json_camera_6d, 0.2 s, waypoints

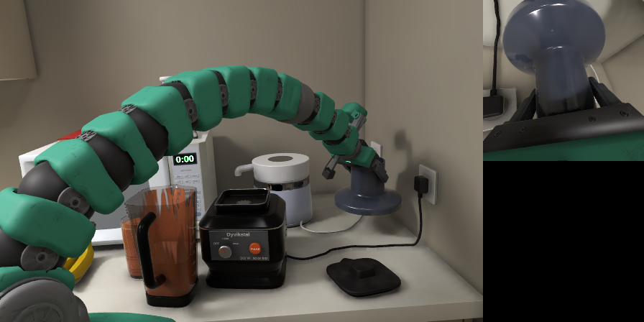R 356 36 1089, 59 52 62, -64 -18 75, 91. Camera 477, -7 -97 -22
{"arm": {"position": [0.356, 0.036, 1.089], "rotation": [-0.502, 0.836, -0.221, -0.635, -0.184, 0.750], "gripper": 0.091}}

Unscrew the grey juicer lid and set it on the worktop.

{"arm": {"position": [0.364, 0.062, 1.090], "rotation": [-0.510, 0.832, -0.219, -0.625, -0.183, 0.759], "gripper": 0.081}}
